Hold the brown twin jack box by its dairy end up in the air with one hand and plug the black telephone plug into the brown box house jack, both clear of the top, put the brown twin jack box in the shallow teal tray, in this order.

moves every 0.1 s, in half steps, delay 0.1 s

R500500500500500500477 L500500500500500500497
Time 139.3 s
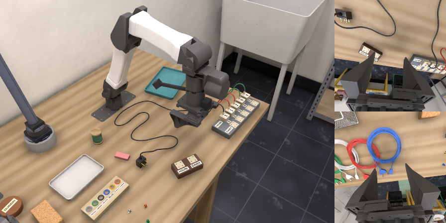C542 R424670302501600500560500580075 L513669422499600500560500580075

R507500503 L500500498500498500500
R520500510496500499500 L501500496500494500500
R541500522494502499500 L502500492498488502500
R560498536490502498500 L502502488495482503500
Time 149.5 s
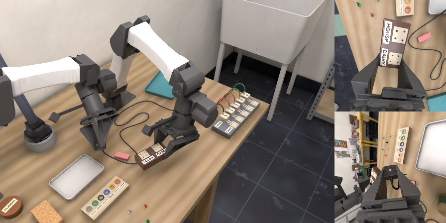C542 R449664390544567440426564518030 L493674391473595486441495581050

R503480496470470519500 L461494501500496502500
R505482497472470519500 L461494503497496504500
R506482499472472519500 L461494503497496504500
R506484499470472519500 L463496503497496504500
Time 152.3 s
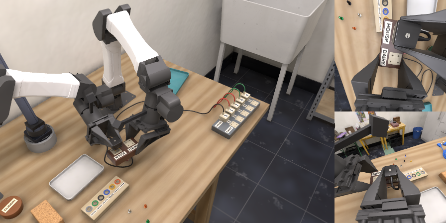C542 R462659389561538430423504436030 L473675395472595485436494576050

hold
hold
R500502500498498498500
R500504498
R500506498
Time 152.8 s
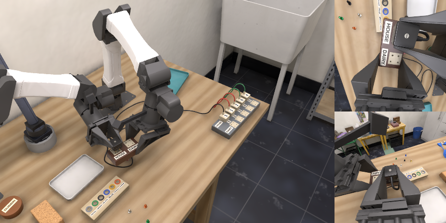C542 R462660389561537430424504435030 L473675395472595485436494576050

R500504500
R500506500
R500510500502500500500
R502512500 L494494497495500503500
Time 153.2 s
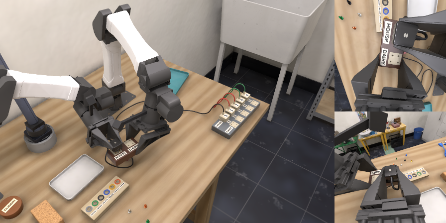C542 R463661389562536430424504435030 L473675395473595485436494576050

R502514498501500504500 L493492497
R498522502505500507500 L489488492493500507500
R495530505509502508500 L488484489492498509500
R493538505510502510500 L484480489490500510500
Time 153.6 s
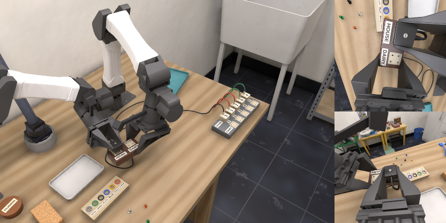C542 R463662389562536430424504435030 L474675395473595484435494576050

R495542503512502512500 L482478486489500512500
hold
R497530504510502510500 L484482489
R498514502506500503500 L489488494493500507500
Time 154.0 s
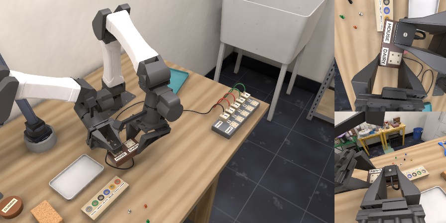C542 R462664389561537430424504435030 L474675395473595484435494576050

R500500502502500498500 L492496498497502504500
R500498500502500500500 L492496498
R502500502502500500500 L492496498
hold
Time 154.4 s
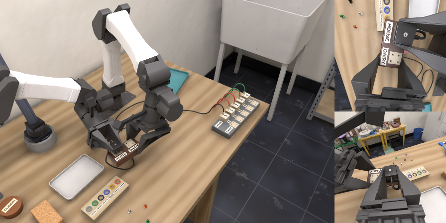C542 R462663389562536430424504435030 L474675395474595484435495576050

hold
hold
R498504500507502495500
R496506497512502490500
R496508497510502490500
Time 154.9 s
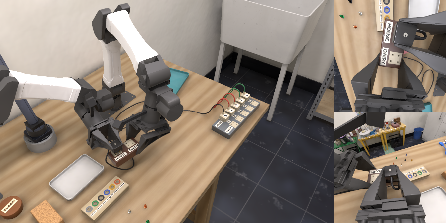C542 R462662389562536430424506436030 L474675395474595484435495576050

R498510502
R500514502506502501500
R500520502
R500524502507500505500
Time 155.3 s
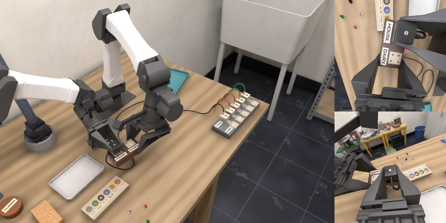C542 R462663389563535431424512437030 L474675395474595485435495576050

R498526502507500505500
R498520502
R498514500505502505500
hold
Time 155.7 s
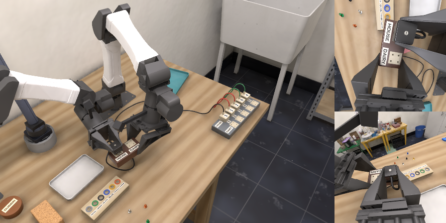C542 R462664389563535431424512436030 L474675396475596485435495576050

R498514500
R498514500505500505500
hold
hold
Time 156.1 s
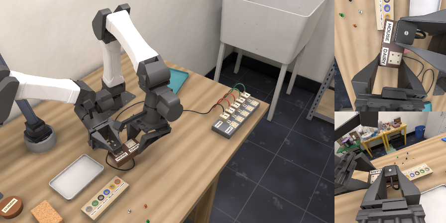C542 R462664389563534431424512436030 L474675396475596485435495576050

R500514498507502503500
R503516496510502502500
R499516496
R494516497
R494516501
